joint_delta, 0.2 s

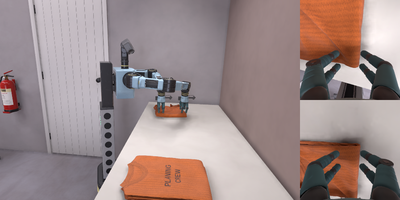R joints 88 41 -96 88 -87 75 -31, 531 -160 66, 4 15 -99, -22 -96 -16, 47, tips 19 -32 131, 19 32 131, -19 32 131, -19 -32 131. L joints 92 -12 -101 84 -88 88 -7, 339 -117 65, 3 15 -99, -22 -96 -16, 48, tips 19 32 131, 19 -32 131, -19 -32 131, -19 32 131. Torso joints 647. Base. Camera -165 -1599 544, 26 93 -24, 97 -26 1

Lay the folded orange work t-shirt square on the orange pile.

R500497500498500500501501t500500500i500500500m500500500r500500500 L501503500504500500500499t500500500i500501500m500500500r500500500 B500500500
